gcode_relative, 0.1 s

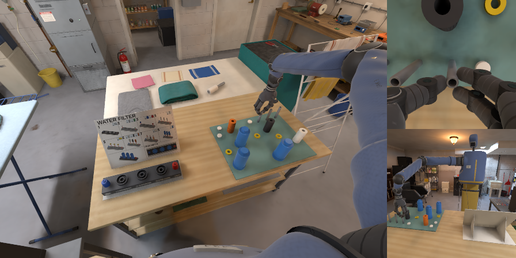R 903 -626 111, 0 0 -100, -9 100 0, 9, tips 0 -17 176, 15 16 178, -15 13 178. Head -9 48. Camera 137 -22 879, 66 -10 -75, -16 -99 0

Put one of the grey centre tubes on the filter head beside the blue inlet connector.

G91 G1 X0.0 Y0.0 Z0.0 A0.0 B0.0 C0.0 S6.5
M100 (middle) 0.0 -1.1 0.0
